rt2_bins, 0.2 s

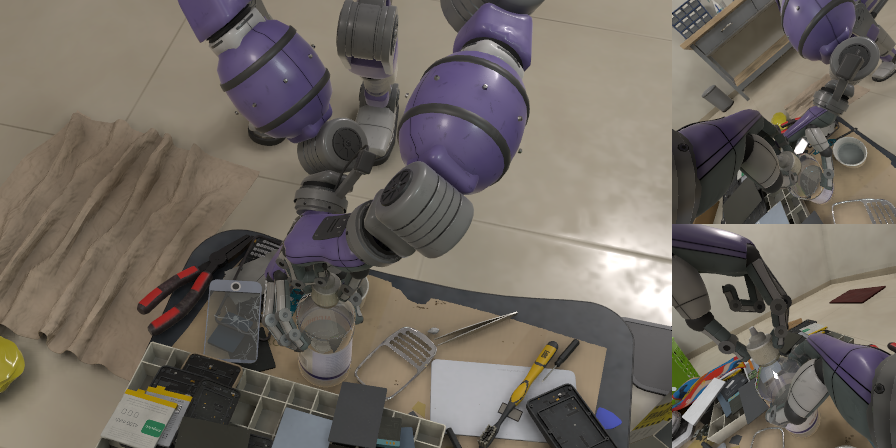R 690 174 344, 58 57 -57, 71 -71 1, 60, tips 15 9 124, 21 84 125, 4 84 125, -13 83 122. L 689 172 424, 0 0 -100, 20 98 0, 24, tips 16 -26 124, 25 -65 125, 6 -65 125, -10 -43 55. Camera 1307 320 1268, -64 -14 -76, -25 97 2

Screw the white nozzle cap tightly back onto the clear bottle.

0 128 128 128 128 128 128 135 128 128 128 128 128 128 128 128 128 128 128 128 128 127 129 128 128 128 230 128 128 128 128 128 128 128 128 128 128 128 128
